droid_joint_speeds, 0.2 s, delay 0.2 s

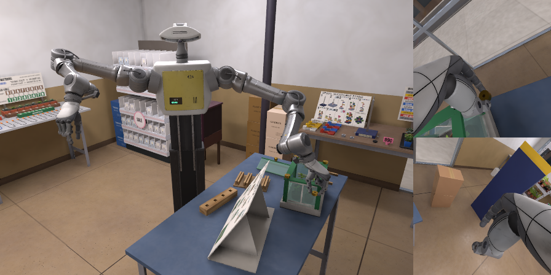R joints 51 109 -60 136 60 -54 72, 521 -453 440, 0 0 -100, 98 -21 0, 21, tips 14 24 134, 17 77 136, 7 47 80, -11 43 71. L joints 33 69 -55 94 38 -73 101, 618 550 170, -4 -8 -100, -50 -86 9, 10, tips 16 -33 134, 16 -68 135, 7 -49 68, -11 -47 60. Torso joints 898. Base. Camera 1614 -1 851, -93 7 -37, 9 100 -2

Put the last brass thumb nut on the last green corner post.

[0.00, -0.01, 0.00, -0.01, 0.00, -0.01, -0.01, 0.80, 0.000, 0.000, 0.000, 0.000, 0.000, 0.000, 0.000, 0.000, 0.000, 0.000, 0.000, 0.000, -0.18, 0.35, 0.20, 0.25, 0.23, -0.18, 0.30, 1.00, 0.000, 0.000, 0.000, 0.000, 0.000, 0.000, 0.000, 0.000, 0.000, 0.000, 0.000, 0.000, 0.000, 0.000, 0.000, 0.00]
